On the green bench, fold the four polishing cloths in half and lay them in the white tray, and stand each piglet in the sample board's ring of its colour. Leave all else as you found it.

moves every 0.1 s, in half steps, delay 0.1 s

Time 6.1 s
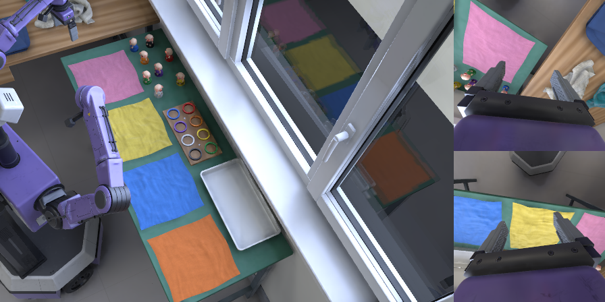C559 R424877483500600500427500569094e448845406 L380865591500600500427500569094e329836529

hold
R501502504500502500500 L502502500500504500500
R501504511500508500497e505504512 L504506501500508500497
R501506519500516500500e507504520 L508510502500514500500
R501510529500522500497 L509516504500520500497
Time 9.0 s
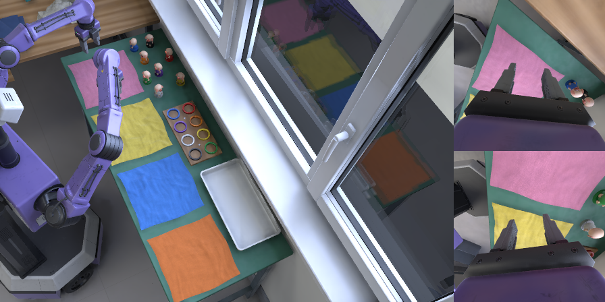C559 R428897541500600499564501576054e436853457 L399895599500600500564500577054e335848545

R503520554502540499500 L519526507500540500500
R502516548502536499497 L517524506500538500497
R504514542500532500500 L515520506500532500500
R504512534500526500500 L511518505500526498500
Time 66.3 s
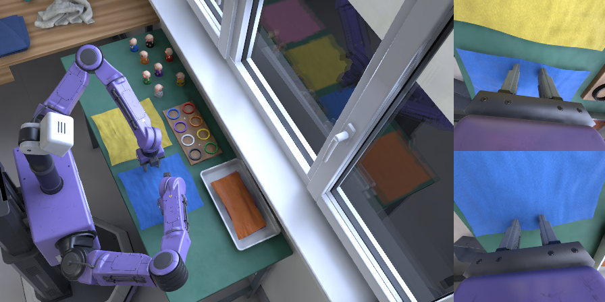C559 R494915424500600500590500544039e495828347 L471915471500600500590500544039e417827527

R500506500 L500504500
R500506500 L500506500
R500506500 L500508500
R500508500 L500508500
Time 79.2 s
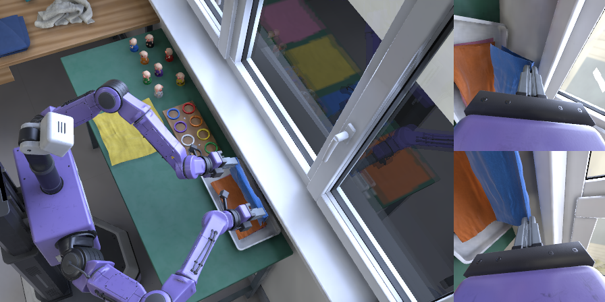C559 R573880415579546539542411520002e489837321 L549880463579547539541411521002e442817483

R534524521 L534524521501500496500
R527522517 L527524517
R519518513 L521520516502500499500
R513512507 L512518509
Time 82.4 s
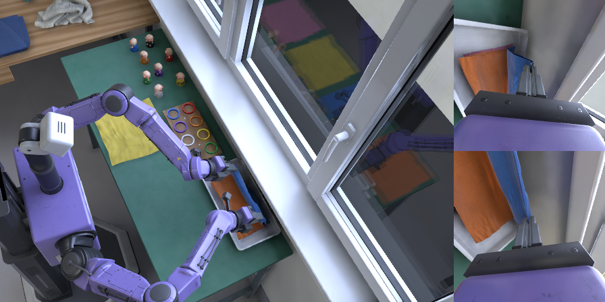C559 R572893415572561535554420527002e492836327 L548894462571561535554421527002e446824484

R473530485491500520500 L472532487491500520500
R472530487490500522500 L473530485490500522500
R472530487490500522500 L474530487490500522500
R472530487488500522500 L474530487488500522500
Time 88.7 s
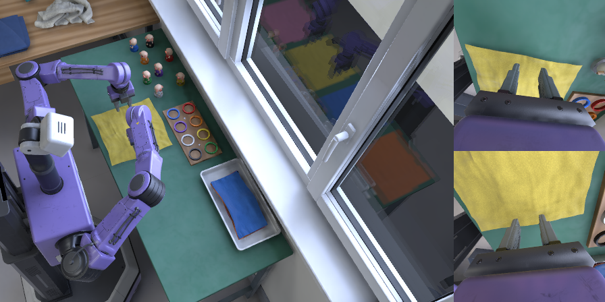C559 R461909489501600500590499543040e475832409 L438909536501600500590499544040e355870538

R500516498 L499516498500502502500
R499526496500498502500 L499526498
R497528497 L500530500
R497526497 L498528500
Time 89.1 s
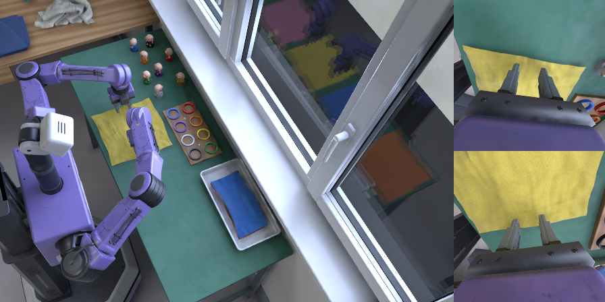C559 R460912489500600500590500543040e475833409 L437912536500600500590500543040e355871538

R499520498 L499520498
L499512498
R500504498
hold
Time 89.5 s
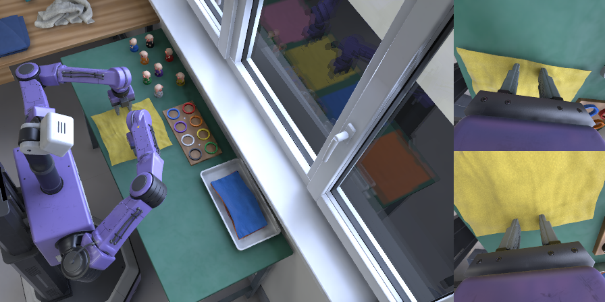C559 R460915488500600500590500543040e476835410 L437915535500600500590500543040e354872537

hold
R500500500
R500502500 L500502500
R500506500 L500504500
R500508500 L500506500
R500508500 L500506500
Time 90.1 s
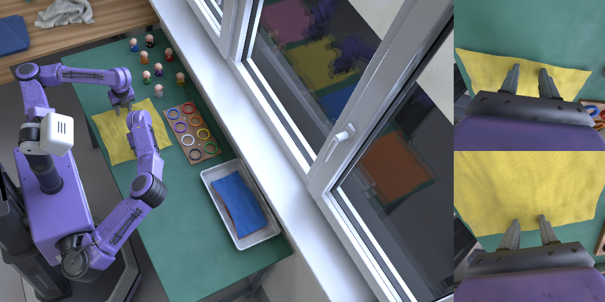C559 R460916488500600500590500543040e476835410 L437916535500600500590500543040e354872537

R500506500 L500506500
R500506500 L500506500
R500508500 L500506500
hold
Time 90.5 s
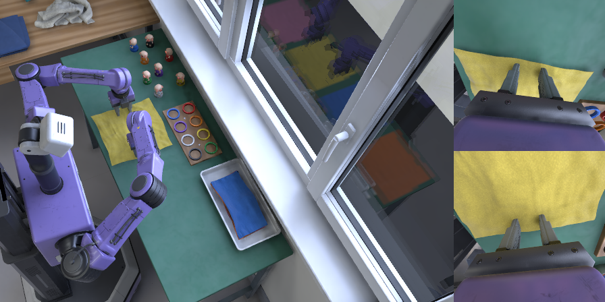C559 R460917488500600500590500543040e476836410 L437917535500600500590500543040e354872537

hold
hold
R500506500
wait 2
R500506500500500500496 L500506500500500500495
hold
R500508500500500500497
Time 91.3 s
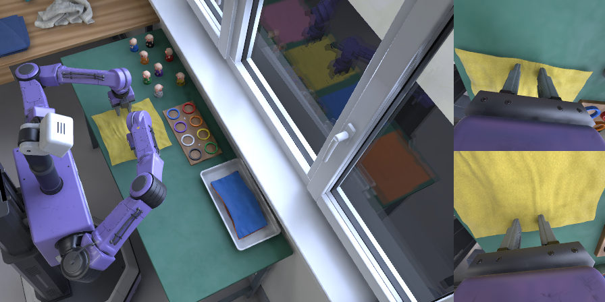C559 R460917488500600500590500543036e476836410 L437917535500600501590500543036e354872537

R500506500 L502506500498500500497
R500506500500500500495 L502506500498500500494
hold
hold
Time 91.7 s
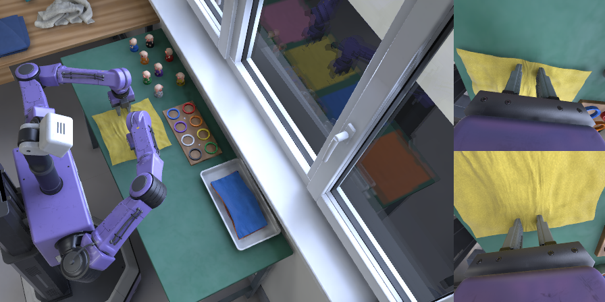C559 R460917488500600500590500543031e476836410 L437917535500600500590500543031e354872537

hold
R502506500500500500495 L500506500500500500494
hold
R502506500500500500497
hold
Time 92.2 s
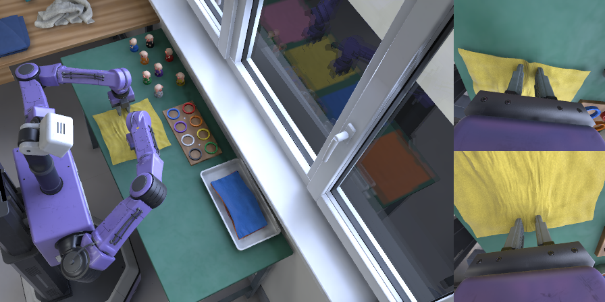C559 R460917488500600500590500543027e476836410 L437917535500600501590500543026e354872537

R502506500500500500496 L502506500498500500494
hold
R502506500500500500497
hold
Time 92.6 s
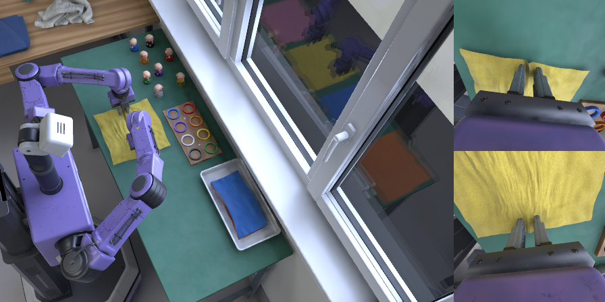C559 R460917488500600500590500543022e476836410 L437917535500600500590500543021e354872537

R502506500500500500496 L500506500500500500494
hold
hold
hold
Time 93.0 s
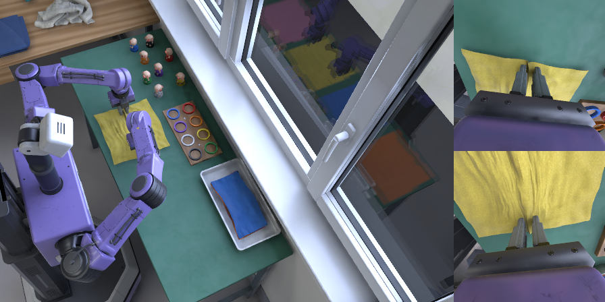C559 R460917488500600500590500543016e476836410 L437917535500600500590500543016e354872537

R502506500500500500494 L502506500498500500494
hold
R502506500500500500497
hold
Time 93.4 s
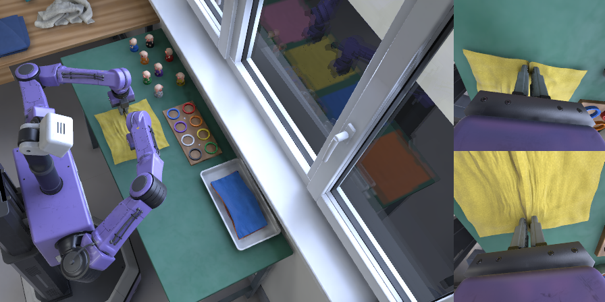C559 R460917488500600500590500543011e476836410 L437917535500600500590500543011e354872537

R502506500500500500497 L501506502500500500497
hold
R501506502500500500505
hold
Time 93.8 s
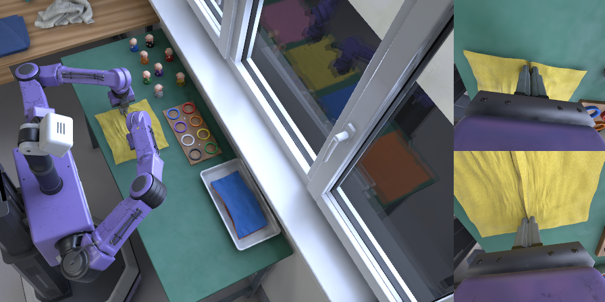C559 R460917488500600500590500543003e476836410 L437917535500600500590500543006e354872537

R502506500498500500495 L500506500500500500495
R502508500
hold
R502506500
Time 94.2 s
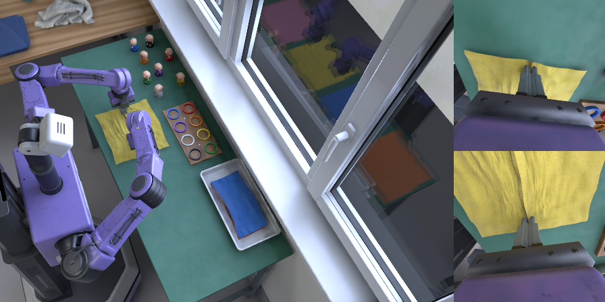C559 R460917488500600500590500543002e476836410 L437917535500600501590500543002e354872537

hold
L502508500
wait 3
R502502500 L500502502
R501494502 L500496502
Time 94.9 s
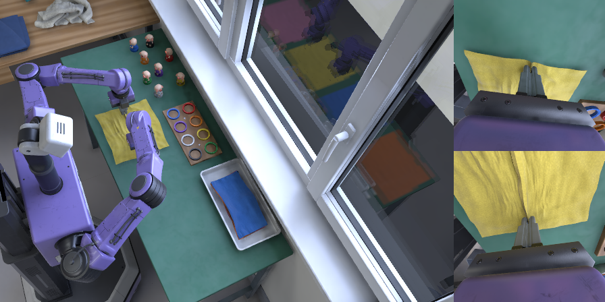C559 R460917488500600500590500543002e476836410 L437917535500600501590500543002e354872537

R501484502 L500484502498498501500
R500470500501500502500 L500470500
R500456498 L500456500
R500446498 L500446498
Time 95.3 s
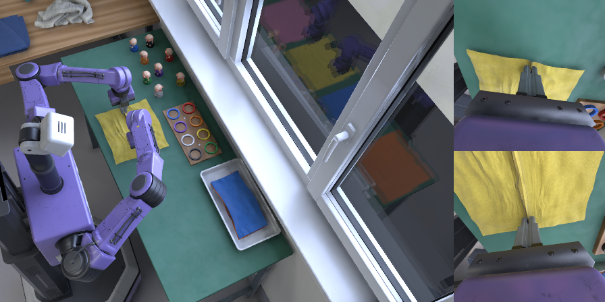C559 R460914488500600500590500543002e476835410 L437914536500600500590501543002e354872538

R500438500 L500438500
R500432500 L500432500
R500424500500500498500 L500424500500500498500
R500418498501500494500 L500418500501500494500
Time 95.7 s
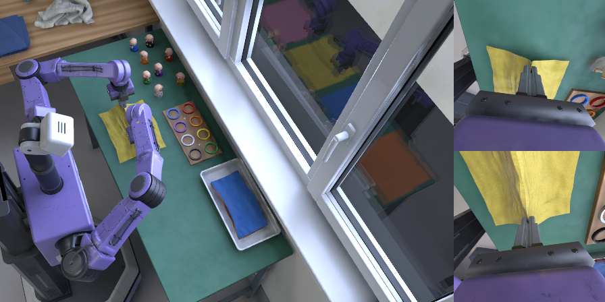C559 R460904488499600500590500543002e475830407 L437904536500600500590500543002e356868539

R500416498502500492500 L500418500502500492500
R501420496502500492500 L500420498504500493500
R508432485503498495500 L509432488
R520444470 L519442472503500497500
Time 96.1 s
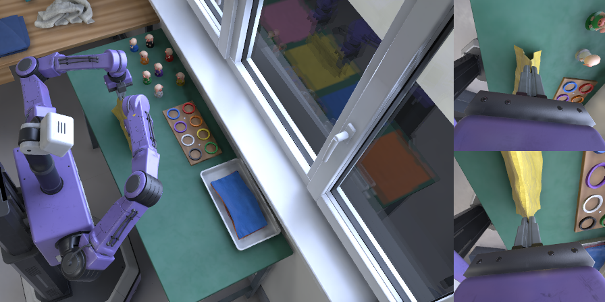C559 R460890488503600502590497543002e473823405 L437890535504600501590496544002e357865540

R538454446e521460441 L536452445500498498500
R552460424500500498500e529460425 L550458424500498498500
R562466410 L560466410
R565472405499500498500 L563472405500500498500
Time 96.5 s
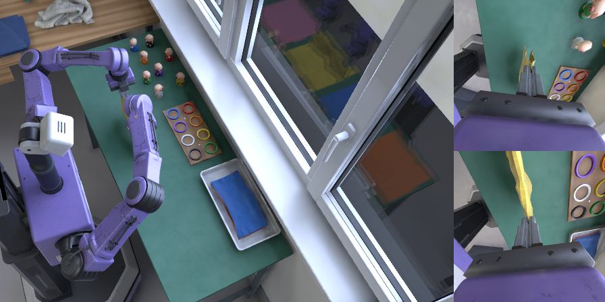C559 R466880481505600504590494544002e476816396 L443880528505600502590495544002e363855542

R564480409499498498500 L562480408501500496500
R561486414499498496500 L559486414501500494500
R558490418501500494500 L558490418502500492500
R556490417502500492500 L555490419502500492500
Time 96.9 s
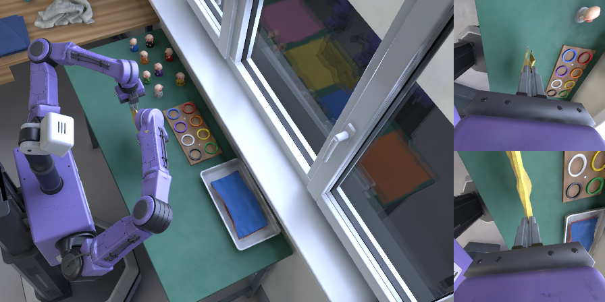C559 R477876465506600504589493545002e482812379 L454876512506600503589493544002e374840541

R558492418502500490500 L558492418502500490500
R558492416503500488500 L560492418505500489500
R560494418503502486500 L562494419506500485500
R562492419504502484500 L564492419506500485500e572454469
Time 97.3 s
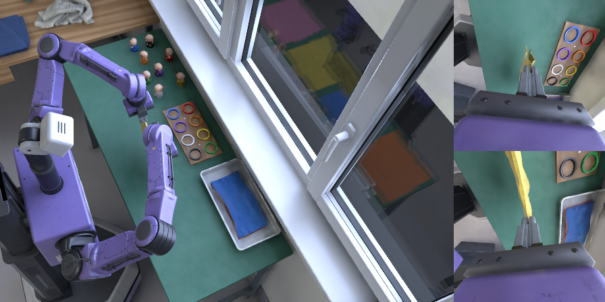C559 R487875451511599507589487544002e485811364 L464874498511599505589488544002e386828538

R563494421506500485500 L565494422506500483500e573460465
R560494424506500485500 L562496427506500485500e569464462
R544498447 L544498449505500489500
L523500473
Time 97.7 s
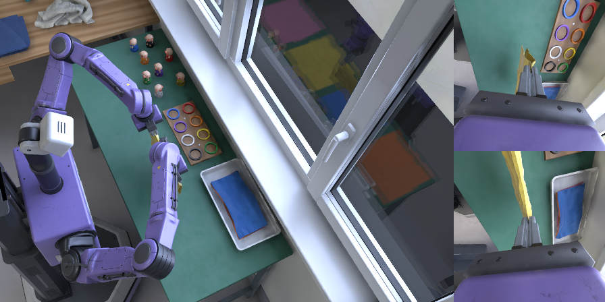C559 R498874437520597510587478543002e485812347 L475873484519598509587478544002e399820531

hold
hold
hold
L500500500
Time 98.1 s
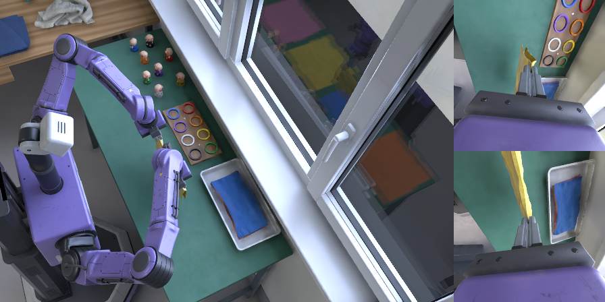C559 R501874434522597511587476543002e485813344 L478873481522597510587476543002e402818529

hold
hold
R500500500
R500500498
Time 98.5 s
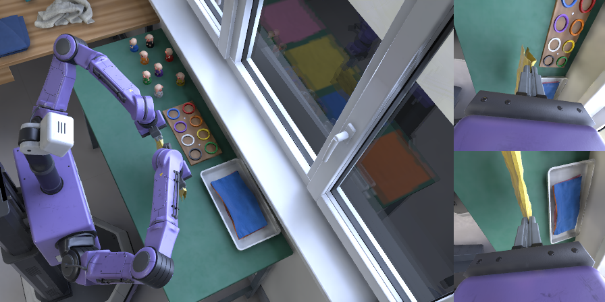C559 R501874434522597511587476543002e485813344 L478873481522597510587476543002e402819529

hold
hold
hold
hold
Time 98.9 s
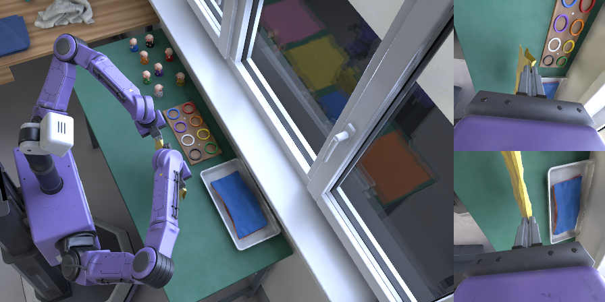C559 R501874433522597511587476543002e485813344 L478873480522597510587476543002e402819529

R525498475501500494500 L524498477503500495500
R550498451505500489500 L549498453505500489500
R571498431508500484500 L570496433508500484500e567474449
R578498427508500484500 L578496429509500482500e572478444
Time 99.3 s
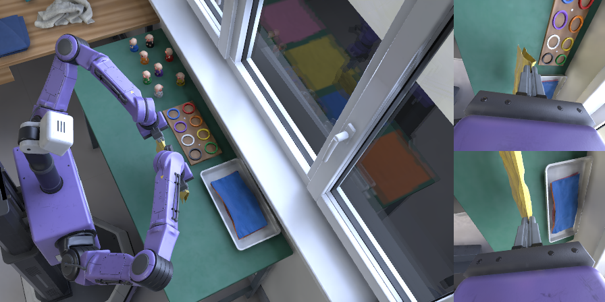C559 R505873431525596512586473543002e484814340 L481873478524596511586473543002e405817527

R580498429507500481500 L579496431509500482500e571482440
R581498434507500479500 L580498436509500480500e568484435
R580498436508502477500 L582498436510500478500e565488432
R582498436510502478500 L584498437512500476500e561490431
